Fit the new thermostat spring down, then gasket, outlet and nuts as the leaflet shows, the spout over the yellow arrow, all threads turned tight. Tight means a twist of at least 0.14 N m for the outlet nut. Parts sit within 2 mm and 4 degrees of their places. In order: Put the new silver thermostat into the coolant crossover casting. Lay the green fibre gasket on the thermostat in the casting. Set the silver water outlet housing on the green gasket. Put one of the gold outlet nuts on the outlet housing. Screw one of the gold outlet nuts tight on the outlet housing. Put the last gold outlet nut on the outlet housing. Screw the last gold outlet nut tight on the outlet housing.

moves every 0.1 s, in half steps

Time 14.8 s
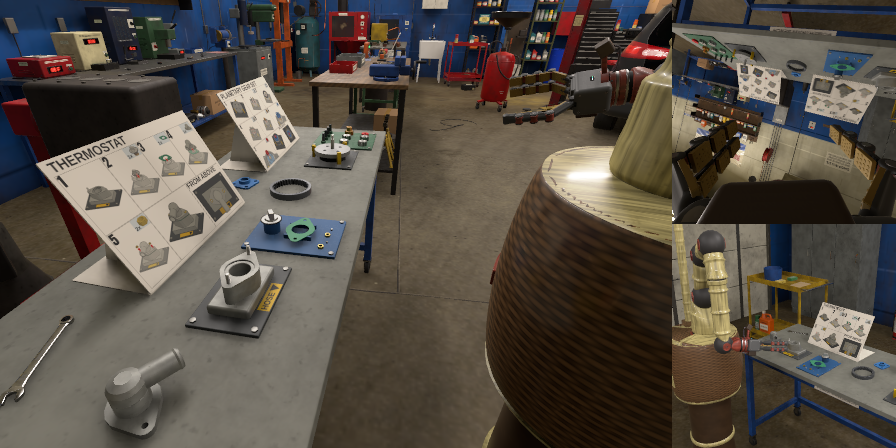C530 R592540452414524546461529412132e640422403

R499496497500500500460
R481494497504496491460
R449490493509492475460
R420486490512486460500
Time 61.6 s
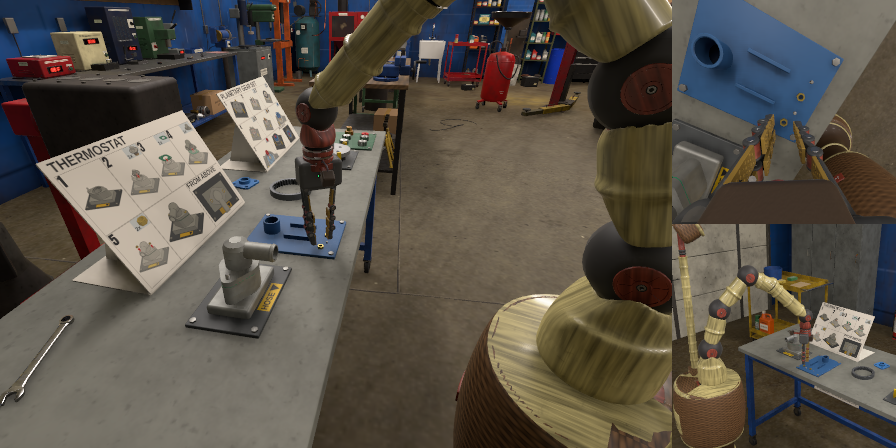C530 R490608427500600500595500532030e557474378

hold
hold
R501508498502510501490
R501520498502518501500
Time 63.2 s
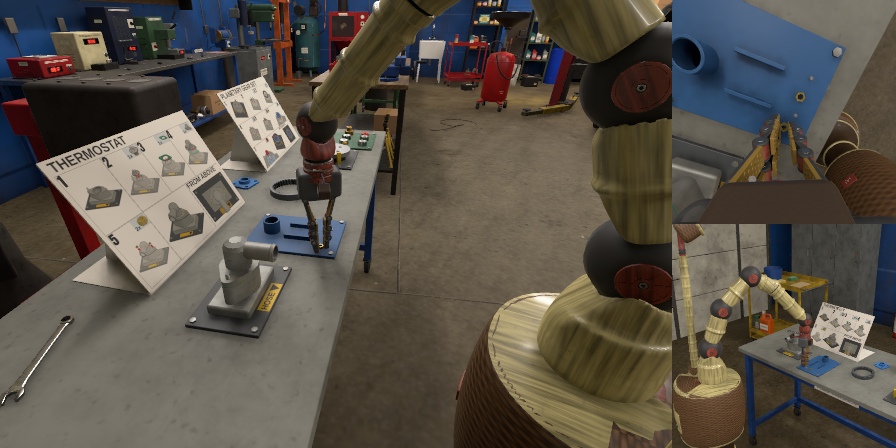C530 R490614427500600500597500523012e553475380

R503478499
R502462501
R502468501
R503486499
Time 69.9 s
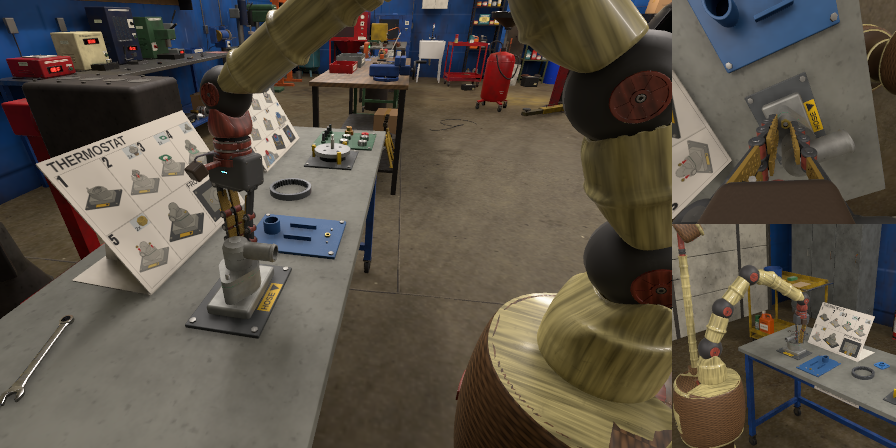C530 R454596396499600492586497450019e542477368

R523496508
R529498529
R512498532
R496498521
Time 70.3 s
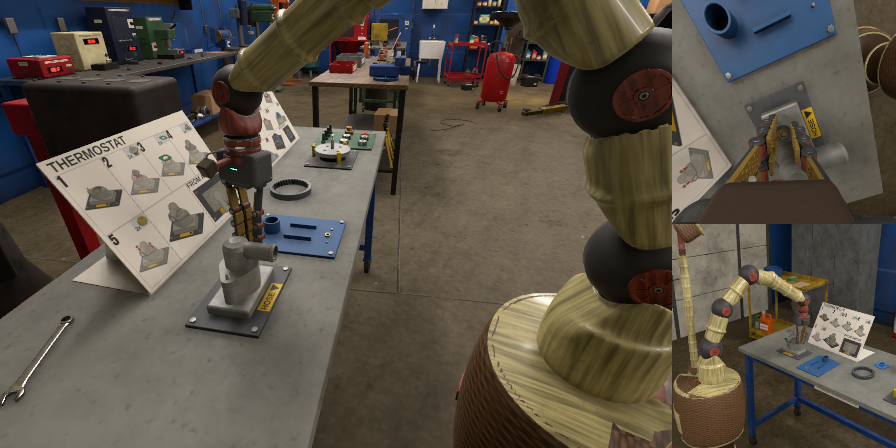C530 R457596400498600491586497450019e544476369

R481496492
R479496470
R489496466
R507496483
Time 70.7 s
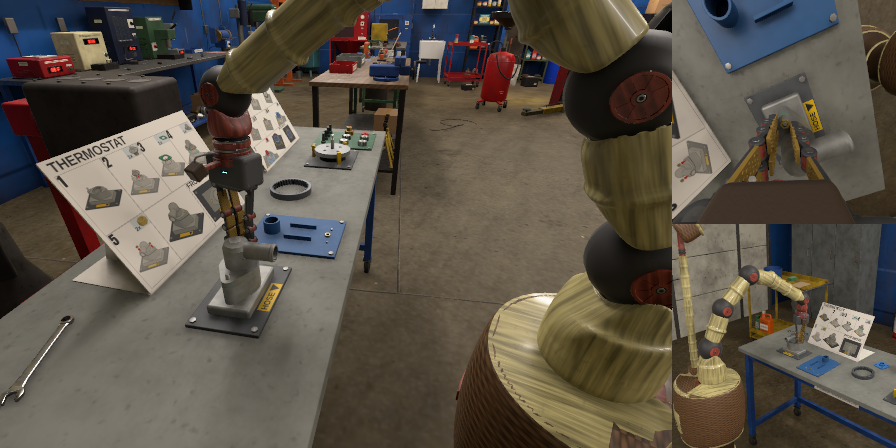C530 R454596396499600492586497450019e542477368

R522498510
R527498528
R515498532
R497498519
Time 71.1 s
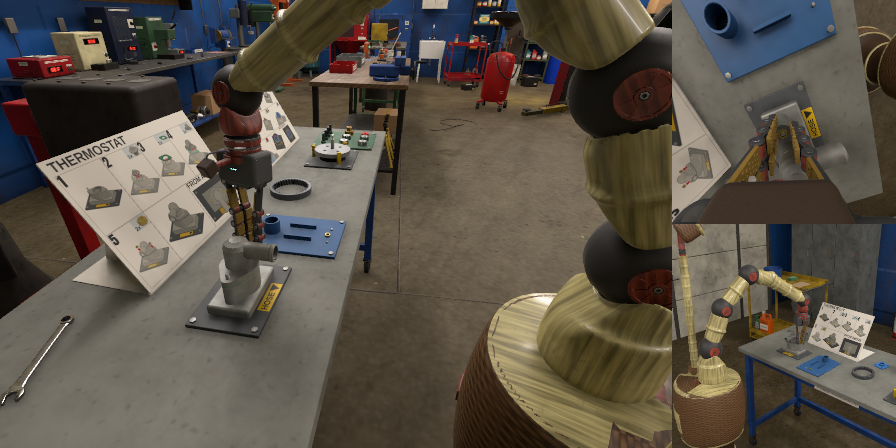C530 R457596400498600491586497450019e544476369

R481496492
R478498471
R492496468
R507496483
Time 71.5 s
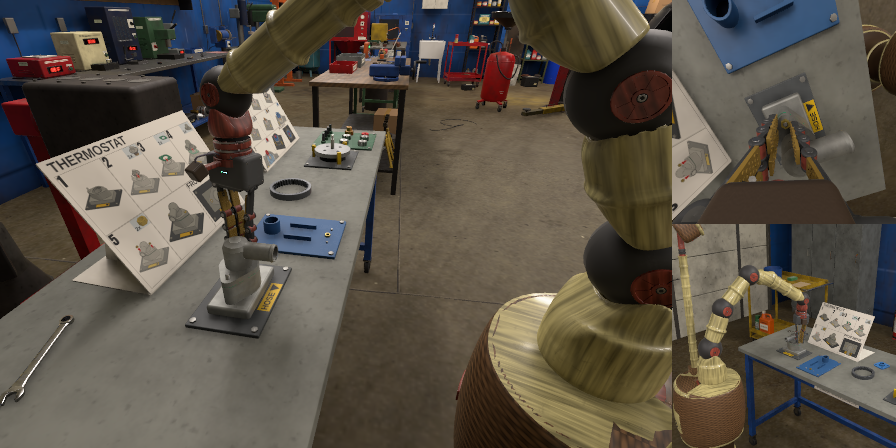C530 R454596396499600492586497450019e542477368

R523496508
R527498528
R512498532
R496498521
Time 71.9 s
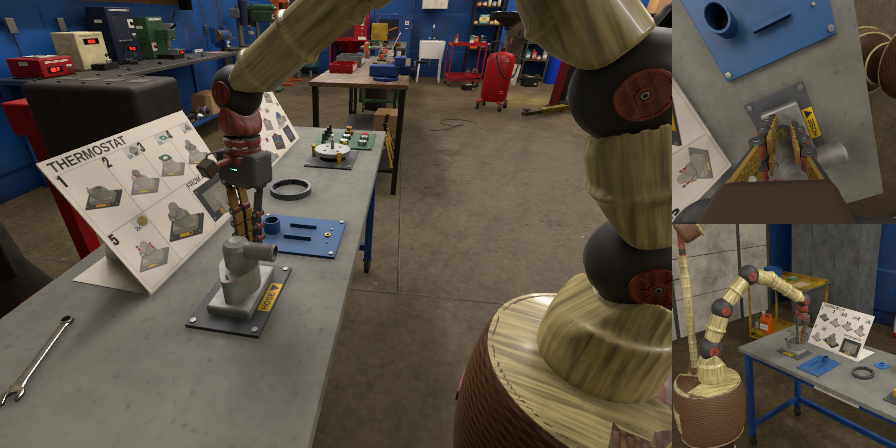C530 R457596400498600492586497450019e544476369

R481496492
R481498471
R489496469
R508496481
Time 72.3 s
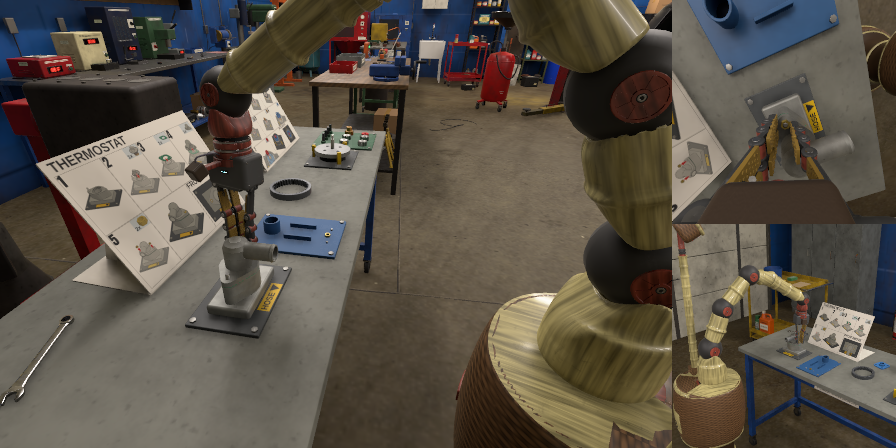C530 R454596396499600492586497450019e542477368

R522496507
R527498528
R514498533
R496498521
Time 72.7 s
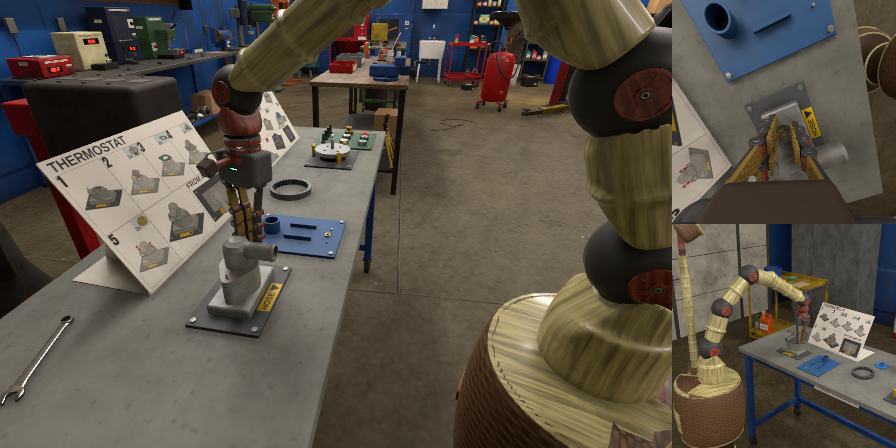C530 R457596399498600492586497450019e544476369

R481498492
R479498470
R489496466
R506496480
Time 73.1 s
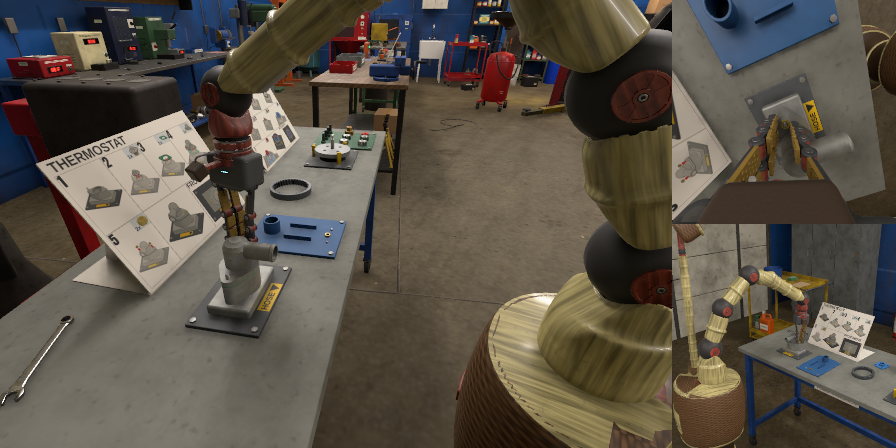C530 R454596396499600492586497450019e542477368

R522496507
R527498528
R515498532
R497498519
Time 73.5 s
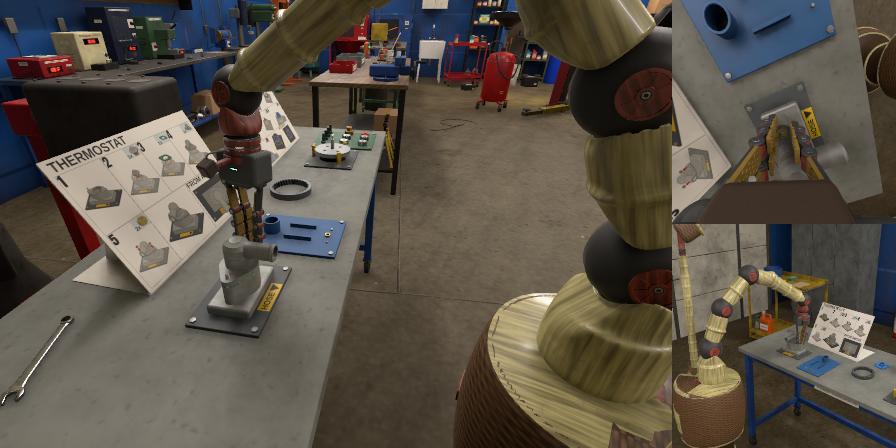C530 R457596399498600492586497450019e544476369

R479498491
R480498472
R491496477
R505496496
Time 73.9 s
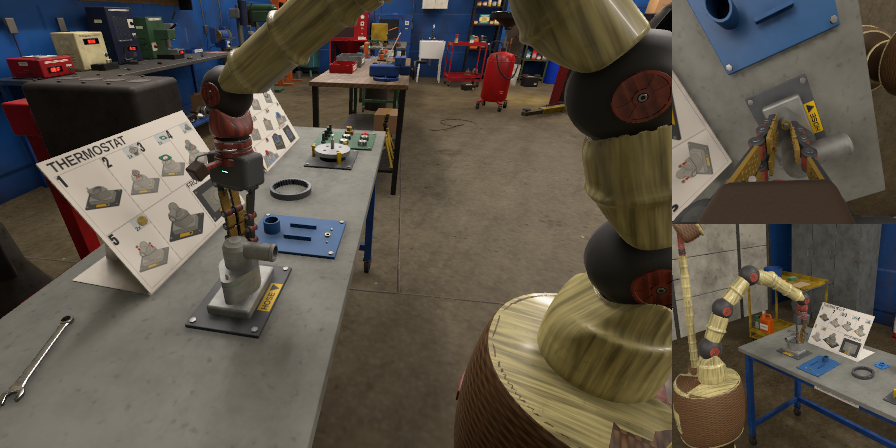C530 R454596397499600492586497450019e542477368

R513496506
hold
hold
hold
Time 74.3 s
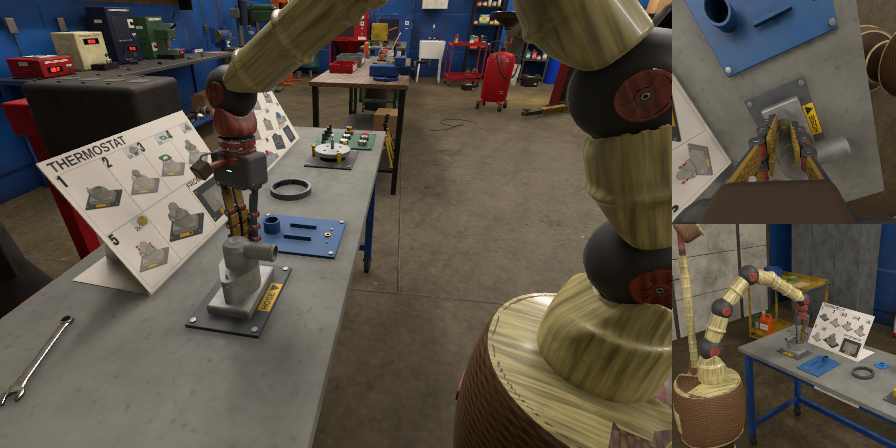C530 R456596397498600492586497450019e543477368

R508498510
R511498519
R507498519
R497496508
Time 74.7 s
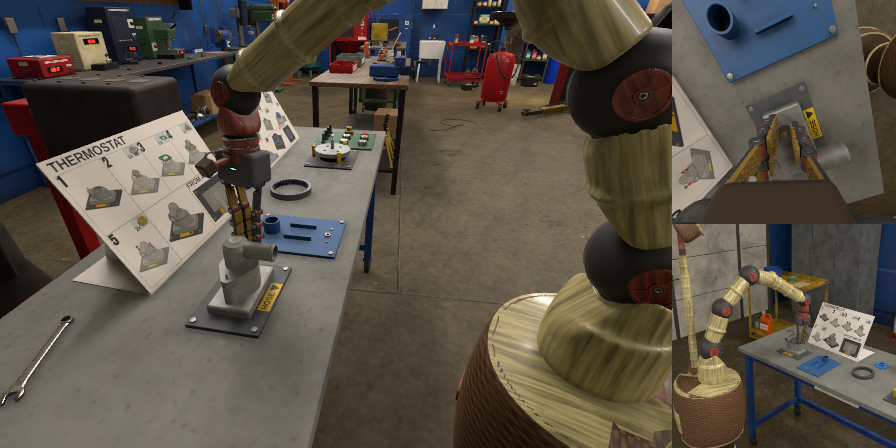C530 R456596400498600492586497450019e543477370

R487496487
R484496470
R489496469
R507496483
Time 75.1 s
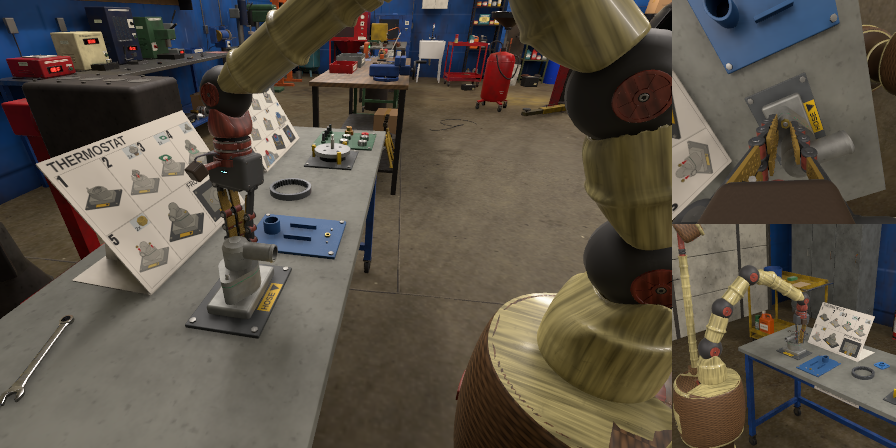C530 R454596396499600492586497450019e542477368

R523496508
R528498526
R513498530
R496498521
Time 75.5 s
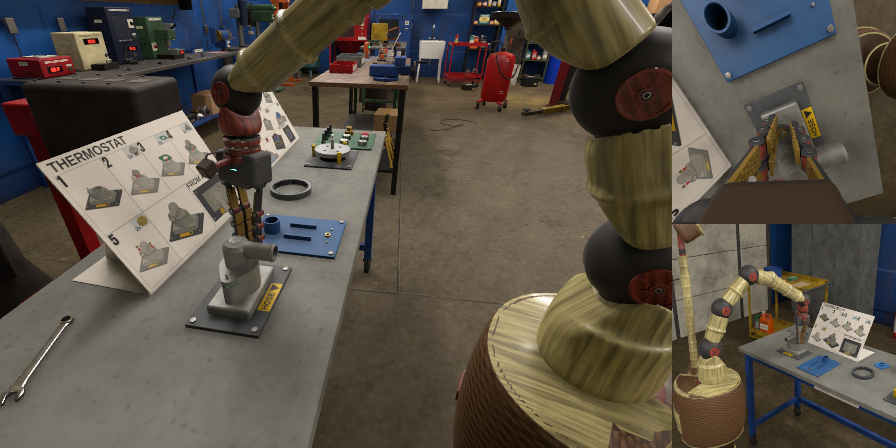C530 R457596400498600492586497450019e544476369

R483496493
R481496471
R490496467
R506496480
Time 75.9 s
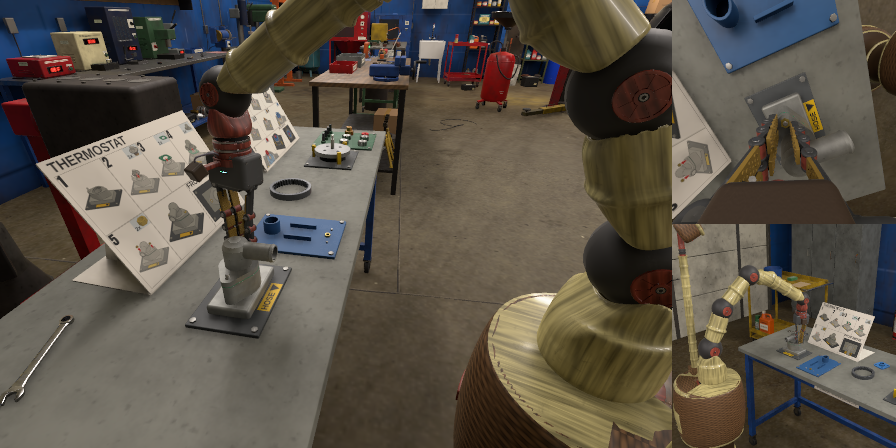C530 R454596396499600492586497450019e542477368

R525496509
R529498529
R512498532
R495498518
